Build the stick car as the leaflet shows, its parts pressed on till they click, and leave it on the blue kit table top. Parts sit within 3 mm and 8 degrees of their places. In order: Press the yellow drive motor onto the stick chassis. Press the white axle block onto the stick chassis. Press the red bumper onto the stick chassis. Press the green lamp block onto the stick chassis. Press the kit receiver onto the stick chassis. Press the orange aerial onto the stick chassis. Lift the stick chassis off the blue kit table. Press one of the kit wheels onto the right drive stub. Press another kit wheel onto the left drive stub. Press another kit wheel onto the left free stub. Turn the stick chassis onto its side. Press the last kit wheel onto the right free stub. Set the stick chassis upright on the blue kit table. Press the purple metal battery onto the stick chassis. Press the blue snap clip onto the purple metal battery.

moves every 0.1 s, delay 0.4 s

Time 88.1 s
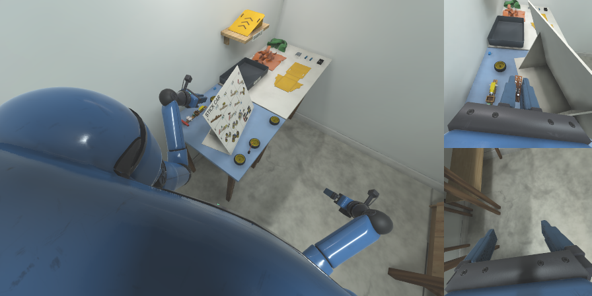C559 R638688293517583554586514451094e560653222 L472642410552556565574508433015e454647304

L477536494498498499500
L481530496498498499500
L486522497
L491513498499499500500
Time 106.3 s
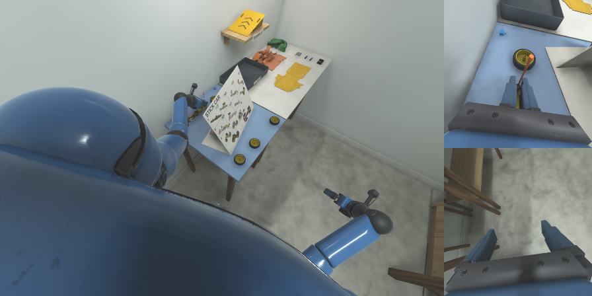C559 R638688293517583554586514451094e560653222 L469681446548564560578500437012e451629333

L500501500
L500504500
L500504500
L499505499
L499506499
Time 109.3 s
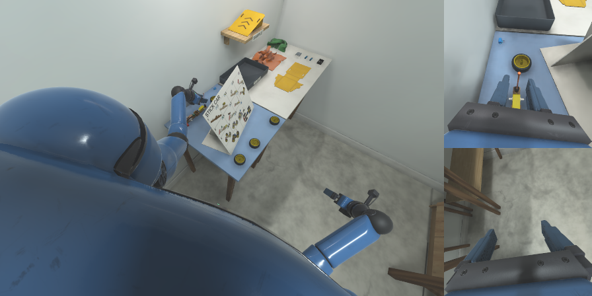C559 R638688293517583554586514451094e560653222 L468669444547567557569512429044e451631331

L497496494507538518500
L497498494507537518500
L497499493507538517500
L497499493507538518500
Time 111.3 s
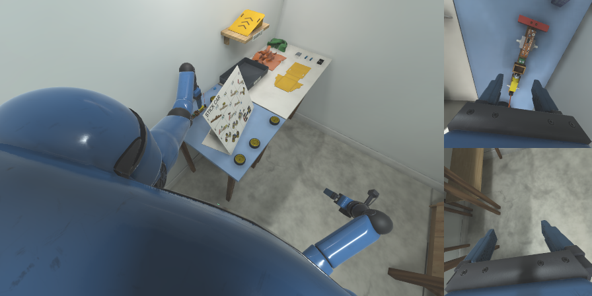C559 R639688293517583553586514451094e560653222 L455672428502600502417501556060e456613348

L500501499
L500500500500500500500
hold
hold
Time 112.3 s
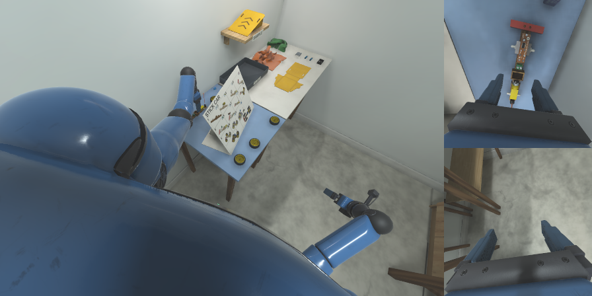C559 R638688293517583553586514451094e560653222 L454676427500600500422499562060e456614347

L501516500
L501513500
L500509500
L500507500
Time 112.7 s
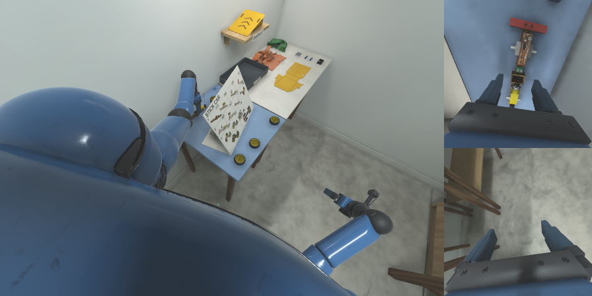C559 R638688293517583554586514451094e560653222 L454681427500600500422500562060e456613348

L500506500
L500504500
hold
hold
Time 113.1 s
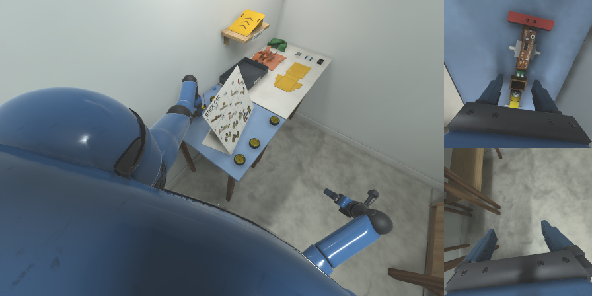C559 R638688293517583553586514451094e560653222 L454687427500600500422500563060e457610349

L500500500500500500460
L500500500500500500460
L500499500500500500460
L499499500500500500460
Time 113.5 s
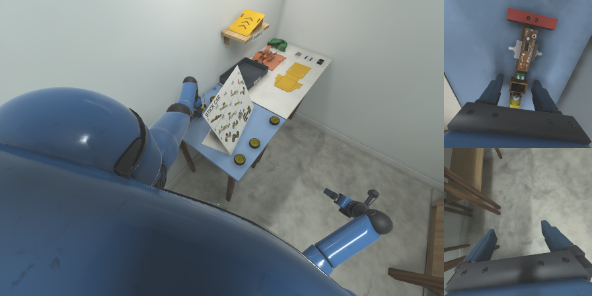C559 R638688293517583553586514451094e560653222 L454689427500600500422500563060e457609350

L499500500500500500461
hold
hold
L500500500
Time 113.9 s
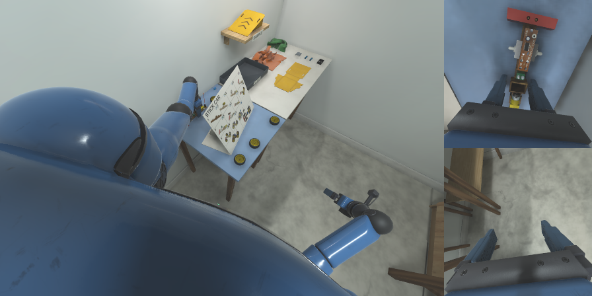C559 R638688293517583553586514451094e560653222 L454689427500600500422500563039e457609350

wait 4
R492499504501497500500 L500492500
R482498509502493500500 L500484500
R471496513503489500500 L500483499
R463495516504485500500 L500486499
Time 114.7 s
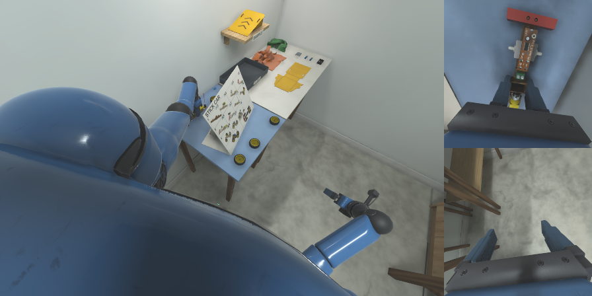C559 R638688293517583554586514451094e560653222 L454689427500600500422500563032e456609350

R458495519505483500500 L500490500
R456495521506483500500 L500494500
R455494521506483500500
R455494520505482500500
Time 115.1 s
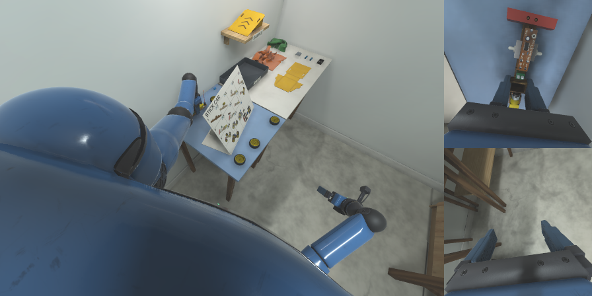C559 R627687298508580559593516466094e556653220 L454682427500600500422499563032e457612348

R455494520505482500500
R455495519506482500500
R454495519506482500500
R454494520505482500500
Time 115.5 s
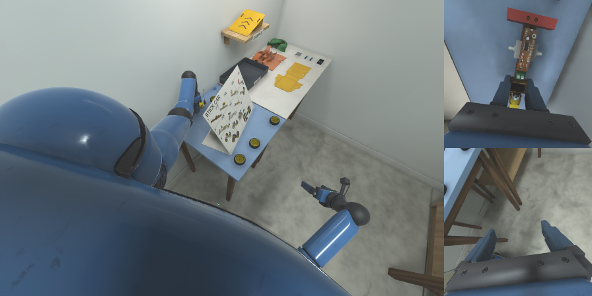C559 R607685307492576565598517493094e552653217 L454681427500600500422500563032e457613348

R455494520505482500500
R455494519506482500500
R455494519506482500500
R455494518505482500500
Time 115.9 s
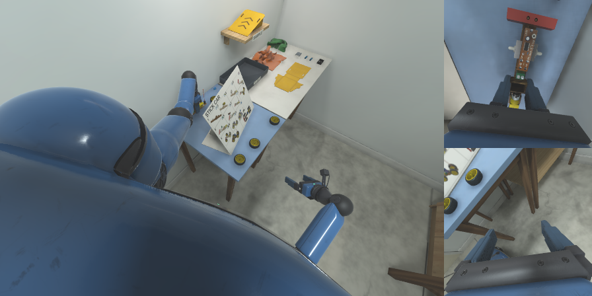C559 R589683315476571566597516518094e551653216 L454681427500600500422500563032e457613348

R455494518505482500500
R455494518505482500500
R456495518505482500500
R456494518506482500500
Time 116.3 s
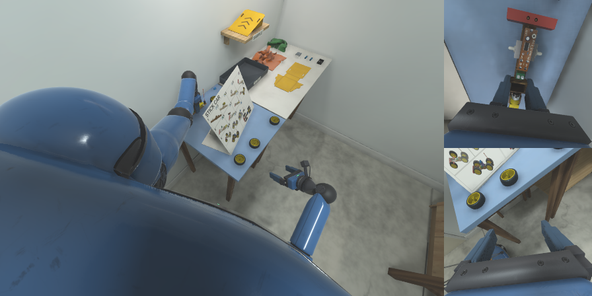C559 R569680323459566563589513545094e552653218 L454681427500600500422500563032e457613348

R456494518505482500500
R456494518505483500500
R461495516505485500500
R468496512504487501500
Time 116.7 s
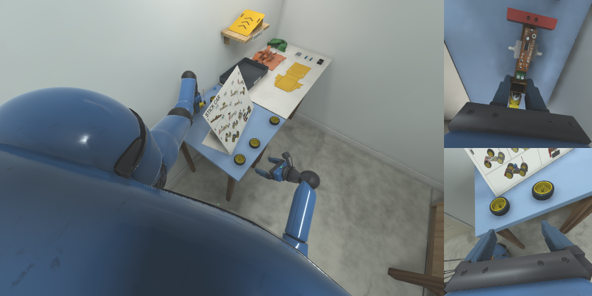C559 R549678331443562554573508568094e554653224 L454681427500600500422500563032e457613348

R477496509503490500500
R485497506502494500500
R492499503501497500500
R496499502500498500500
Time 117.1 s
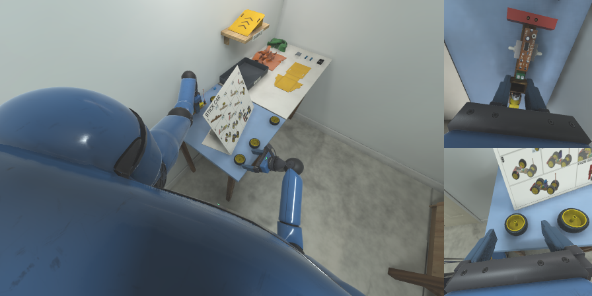C559 R530676338431559543554502584094e555652234 L454681427500600500422500563032e457613348

R498499501500499500500
hold
hold
hold
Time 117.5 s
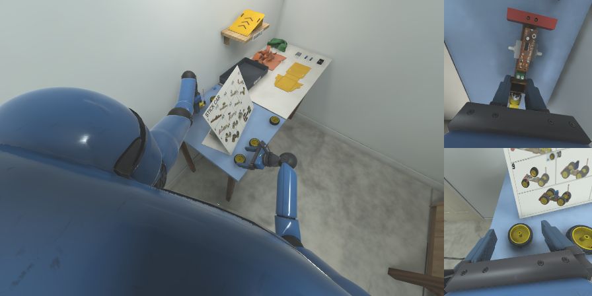C559 R524675340428558538547500588094e555651239 L454681427500600500422500563032e457613348

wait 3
R497507501
R495515502
R494517503
R495517503
R496514502500499500500
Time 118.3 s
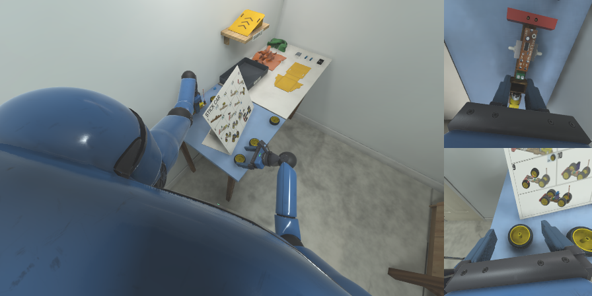C559 R524675340428558538546500589094e555651240 L454681427500600500422500563032e457613348

R498510501
R499506500
R499503500
R499502500
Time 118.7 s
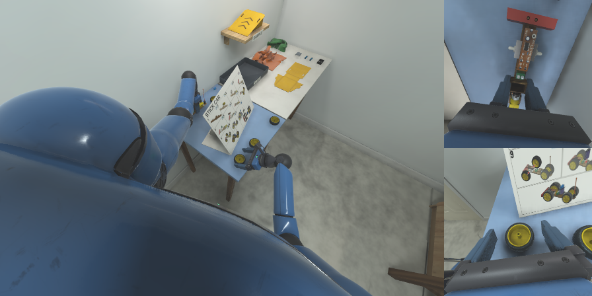C559 R522683342427558538546500589094e555650240 L454681427500600500422500563032e457613348

hold
hold
R500499500500500500460
R500499500500500500460
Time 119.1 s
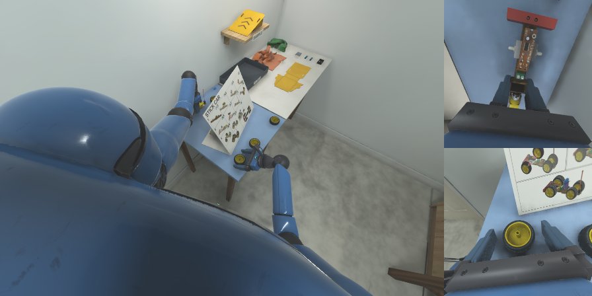C559 R521686342427558537545500589094e554650241 L454681427500600500422500563032e457613348

R500500499501500500460
R500500499
R500500500500500501460
R500499500500500501460
R500500500500501500490
R500500500500501500490
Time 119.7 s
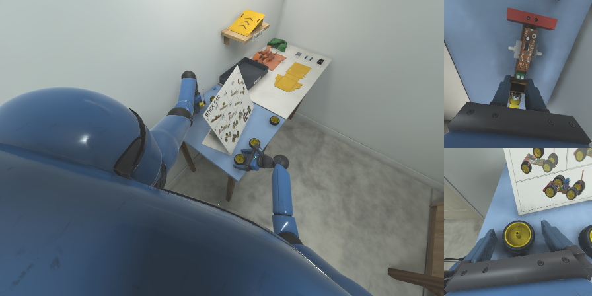C559 R521686342427557537545500589083e554650241 L454681427500600500422500563032e457613348

R500500499500500500490
hold
hold
hold
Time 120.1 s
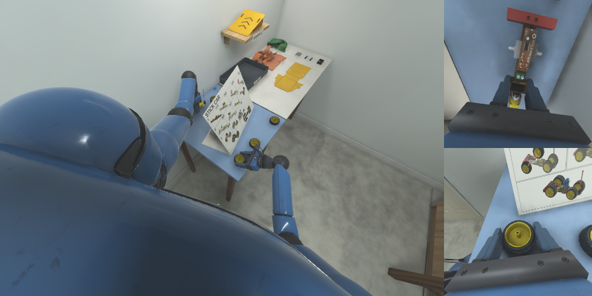C559 R521686342427557538546500589065e554650240 L454681427500600500422500563032e457613348

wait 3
R502490499 L500491500
R503480499 L500481500
R502471499 L500471499
R501468498 L500465499
R501473499 L500466500
R500481500 L500471500
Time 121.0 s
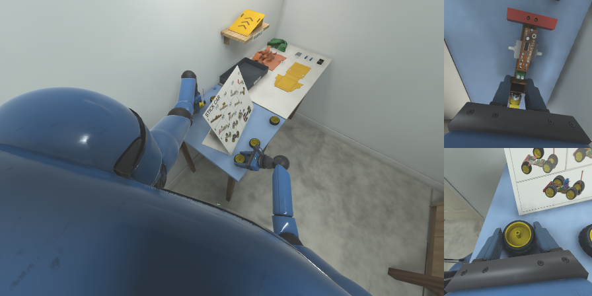C559 R521685342427557538546500589065e554650240 L454680427500600500422500563032e457613348

R500488500 L500479500
R500493501 L500486500
R500497500 L500491500
L499494500
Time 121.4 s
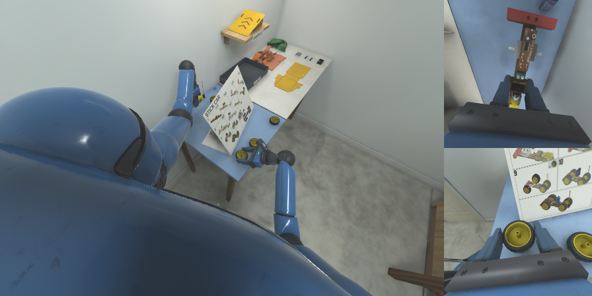C559 R522672342427557538546500589065e555650241 L454666427500600501422499563032e457613347

hold
R500499500
hold
hold
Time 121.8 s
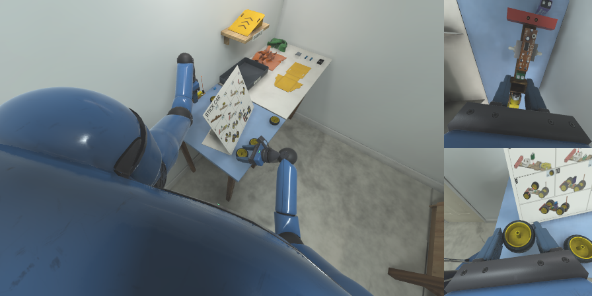C559 R522669341427557538546500589065e555650241 L454659427500600500422500563032e457612348

hold
hold
hold
R499499500
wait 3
B500500501
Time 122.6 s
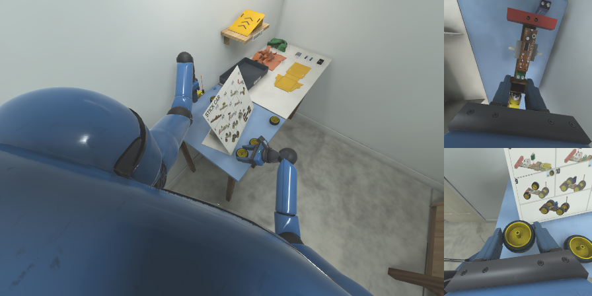C559 R522669342427557538546500589065e555650241 L454659427500600500422500563032e456612348

B500497504
B501493508
L501498499 B502488512
B502485515
B502481519
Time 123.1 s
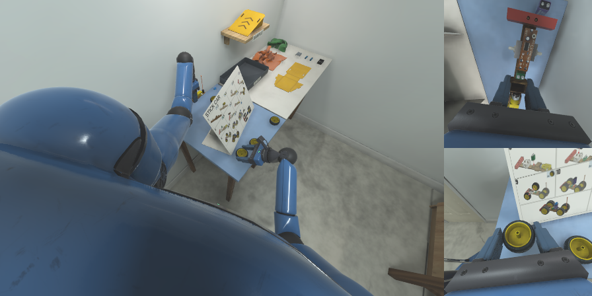C559 R522669342427557538546500589065e555650241 L454659427500600500422500563032e457612348

B503477523
B504474527
B504471530
B504467534
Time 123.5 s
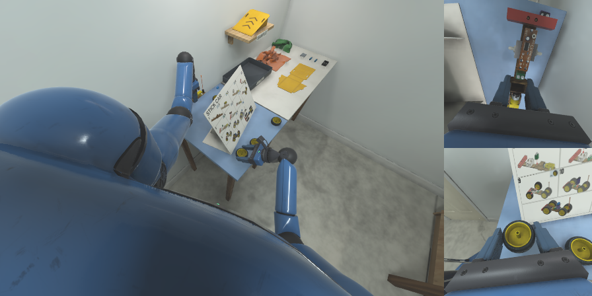C559 R522669342427557538546500589065e554650241 L454658427500600500422500563032e457612349

B505463538
B506460541
L501499499 B507457544
B507454547
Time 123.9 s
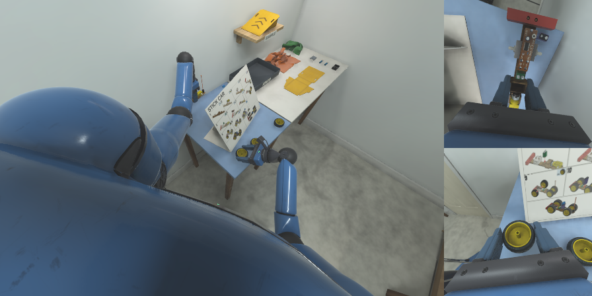C559 R522669342427557538546500589065e554650241 L454658427500600500422500563032e457612349

B508451550
B508448554
B509446557
B509443559
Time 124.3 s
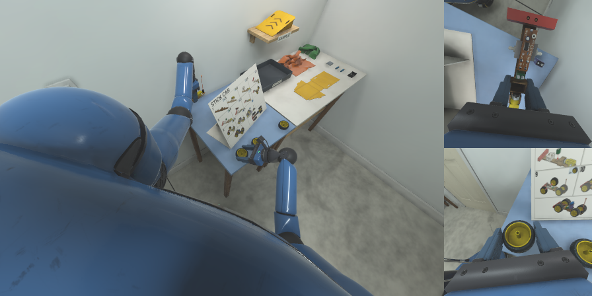C559 R522669342427557538546500589065e555650242 L454658427500600500422500563032e457612348

B510440561
B510438563
B511437565
B512435568
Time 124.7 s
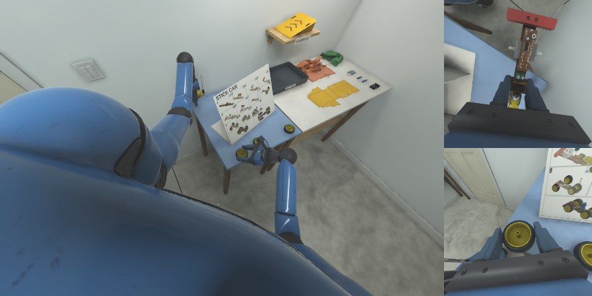C559 R522669342427557538546500589065e552650242 L454658427500600500422500563032e457612351

B512433569
B512432570
B512431571
B512430573
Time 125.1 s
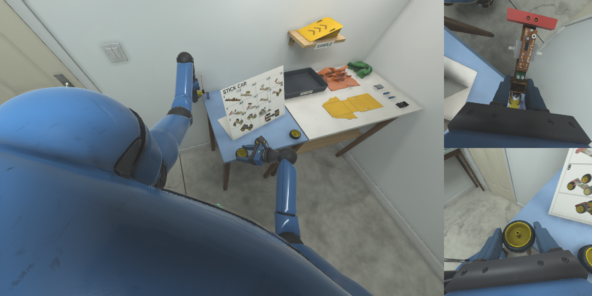C559 R522669342427557538546500589065e552650242 L454658427500600500422500563032e457612351

B513428574
B513428574
B513427576
B513427576
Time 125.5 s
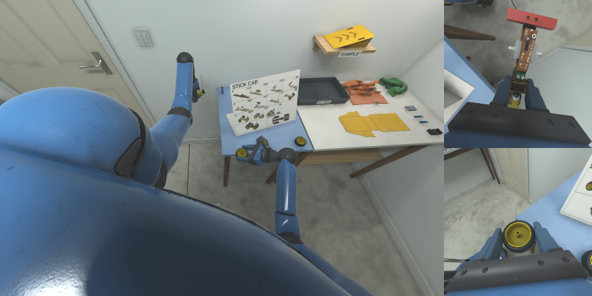C559 R522669342427557538546500589065e552650242 L454658427500600500422500563032e457612351

B514427576
B514427576
B513427575
B513427575
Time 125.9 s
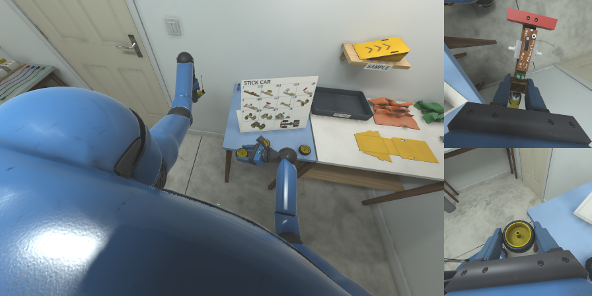C559 R522669342427557538546500589065e551650242 L454658427500600500422500563032e456612351

B513429574
B512430573
B512430572
R500500500 B512432571
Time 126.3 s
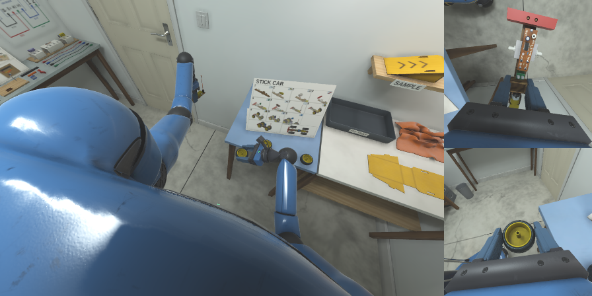C559 R522669342427557538546500589065e552650242 L454658427500600500422500563032e457612351

B512434569
B511434567
B511436566
B510439564
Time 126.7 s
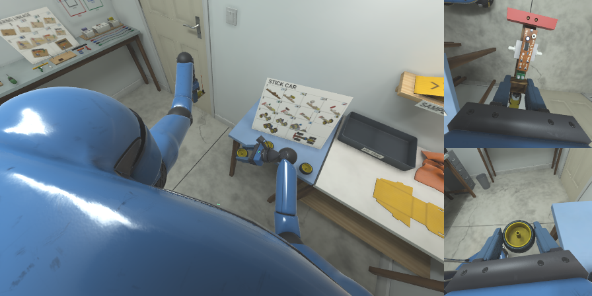C559 R522669342427557538546500589065e552650242 L454658427500600500422500563032e457612351

B510440562
B509442559
B509445556
B509448553
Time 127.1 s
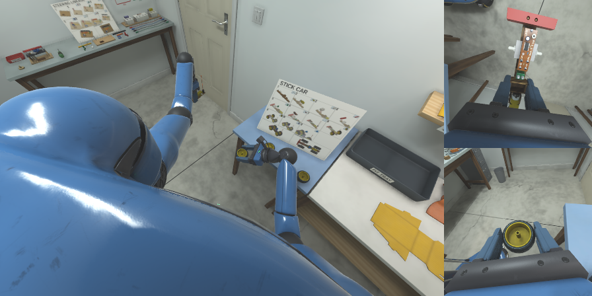C559 R521669342427557538546500589065e555650242 L454658427500600500422500563032e456612349

B508451551
B507454548
B506457545
B506460542
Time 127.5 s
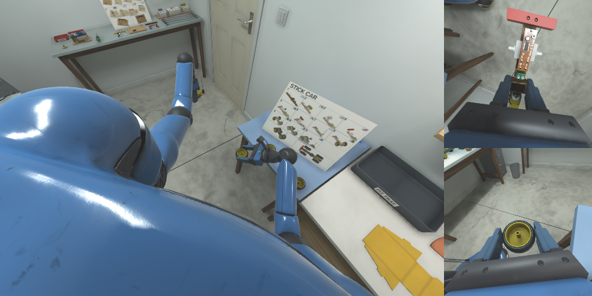C559 R522669342427557538546500589065e552650242 L454658427500600500422500563032e456612350

B506463538
B505466534
B504469531
B503473528
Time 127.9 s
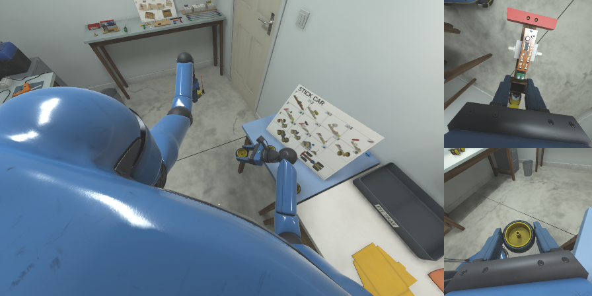C559 R521669342427557538546500589065e553650242 L454658427500600500422500563032e456612350

B503477524
B502481520
B502485516
B502488512
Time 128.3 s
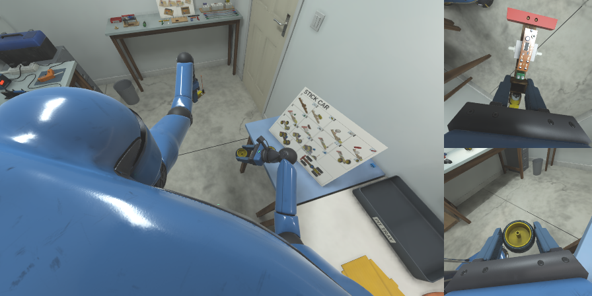C559 R521669342427557538546500589065e554650242 L454658427500600500422500563032e456612348

B501492508
B500496504
hold
hold
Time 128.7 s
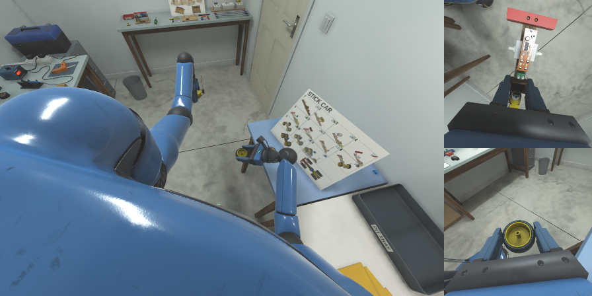C559 R521669342427557538546500589065e554650242 L454658427500600500422500563032e456612349

hold
hold
hold
R507501507500504500500 L509502495496493499500
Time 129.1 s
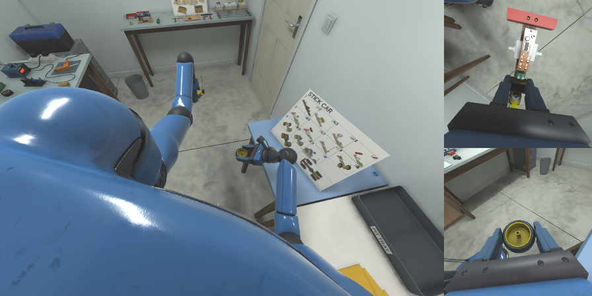C559 R522669342427557538546500589065e555650242 L454658427500600500422500563032e456612348

R515502516500508500500 L518505489491486497500
R524504526500513500500 L530509484486478496500
R531506534500517500500 L539512479482470494500
R536506539500520500500 L545512477479465493500
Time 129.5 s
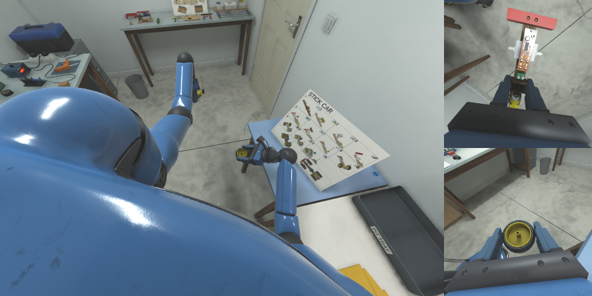C559 R523669343428557539548500588065e555650242 L455659427500600498420502559032e457611349

R539506540500522499500 L547512476478463493500
R541508539500523499500 L546511477477462493500
R542509537500522500500 L545510478477462492500
R539510531500520500500 L544509480478462492500
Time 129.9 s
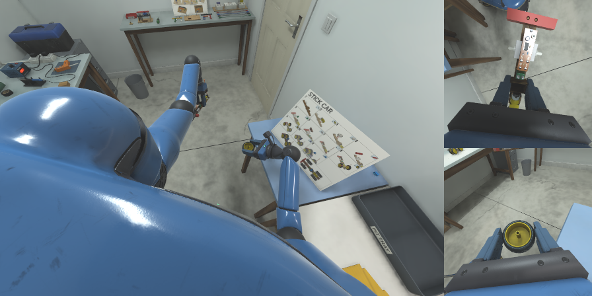C559 R533671355437557553564500577065e556649245 L469663419512597478405517525032e460606351

R534513525500518499500 L544510481477462492500
R521519514500511499500 L544510482477462492500
R509522505500505499500 L542509484476462492500
R503518501 L537507485472465493500
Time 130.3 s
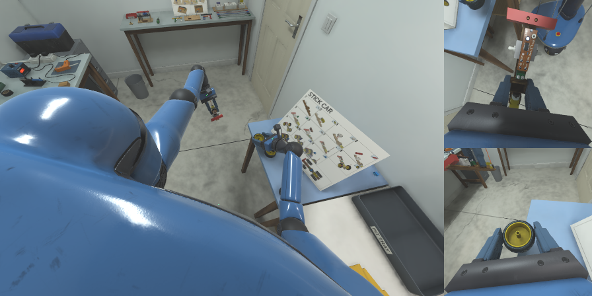C559 R553675373459557571587501549065e560645253 L492669409544581461414525455032e463600355

R500511500 L530504488469469493500
R499507499 L524502492466472492500
R499505499 L521501494464474491500
R500503500 L518501496463476492500
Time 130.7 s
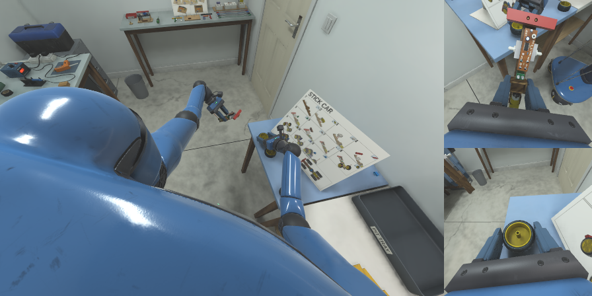C559 R559684378468558575592500540065e560644256 L510673402573560466455504411032e463618344

R500501500 L516501497462477492500
L515499499462478491500
L514500499463479491500
R500500500500500500500 L513501499463479491500
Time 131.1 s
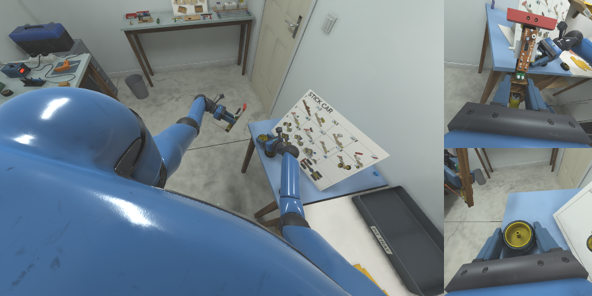C559 R559686377468558575592500539065e560644256 L519674399589536472487463408032e463620342

L512501499462479491500
L510501500466480491500
L508501501472484493500
L506501500480488495500
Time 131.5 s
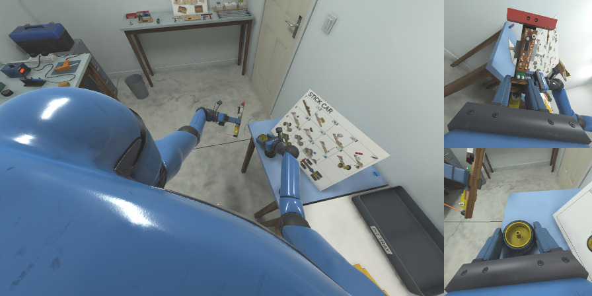C559 R559686378468557575592500540065e560644256 L526674398599512490504418443032e463627336

L504501500487492497500
L502501500492495498500
L502500500496498499500
L501500500498499499500
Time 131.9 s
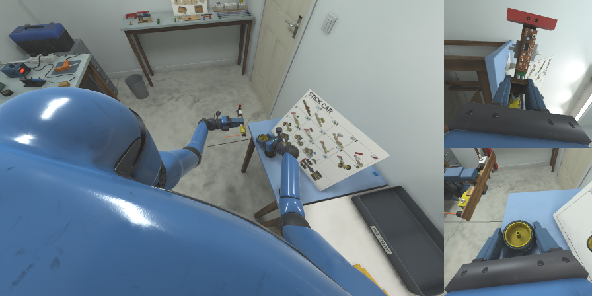C559 R559686378468557575592500540065e560644256 L530675399599501516502400491032e464641317

hold
hold
hold
hold
